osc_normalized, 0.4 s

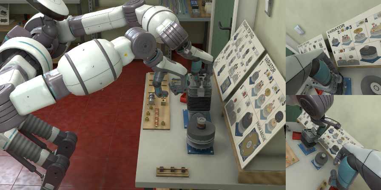R 719 -445 286, 0 0 -100, 94 34 0, 8, tips 24 38 133, 26 79 135, 8 54 93. L 849 -213 224, 6 1 -100, -86 -50 -5, 0, tips 20 -45 154, 29 -69 155, 9 -56 87. Base. Camera 686 -1513 896, -5 87 -49, 100 5 -1

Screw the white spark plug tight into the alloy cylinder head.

[0.000, 0.000, 0.000, 0.000, 0.000, 0.000, 0.86, 0.000, 0.000, 0.000, 0.000, 0.000, 0.000, 0.000, 0.000, 0.000, 0.000, 0.000, 0.000, 0.000, 0.000, 0.000, 0.97, -0.036, 0.070, 0.014, 0.027, -0.075, 0.018, 0.000, 0.000, 0.000, 0.000, 0.000, 0.000]
